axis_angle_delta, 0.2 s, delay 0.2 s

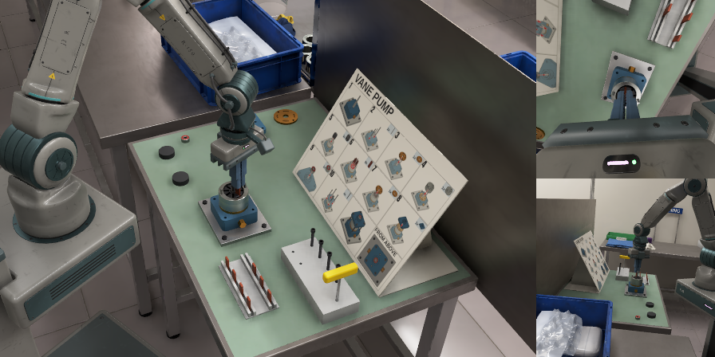R 363 -236 121, 0 0 -100, -100 7 0, 3. Base. Camera -439 -954 1047, 60 47 -65, 63 -78 1

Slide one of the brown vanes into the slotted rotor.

position: 0.0 0.0 -2.1; gripper: 0.0
base: 0.0 0.0 0.0
